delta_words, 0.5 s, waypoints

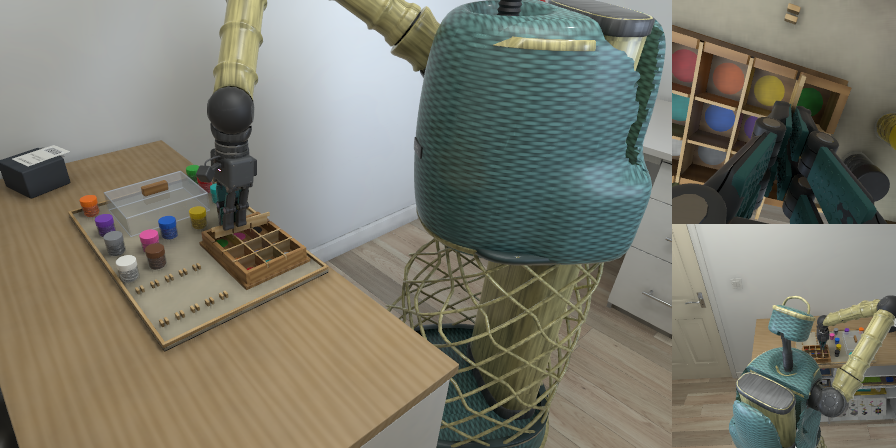R -207 544 889, -7 100 -5, -64 -1 77, 2. Base. Camera 623, 1 53 85, 100 -2 0

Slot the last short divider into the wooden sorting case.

R right 1 down 12 away 1 close 2 B500500500
